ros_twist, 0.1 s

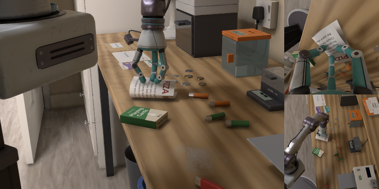R 506 58 49, -15 -2 -99, 76 -65 -10, 26, tips 0 -21 122, 17 10 121, -17 10 121. Camera -310 -464 352, 78 53 -34, 55 -84 -4

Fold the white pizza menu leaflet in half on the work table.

twist: {linear: {x: -0.015, y: -0.007, z: -0.039}, angular: {x: 0.01, y: -0.23, z: 0.00}}
gripper: {position: 0.026}
thumb: {thumb_x: 0.000, thumb_y: -0.026, thumb_z: 0.007}
index: {index_x: 0.031, index_y: 0.014, index_z: 0.008}
middle: {middle_x: -0.031, middle_y: 0.014, middle_z: 0.008}
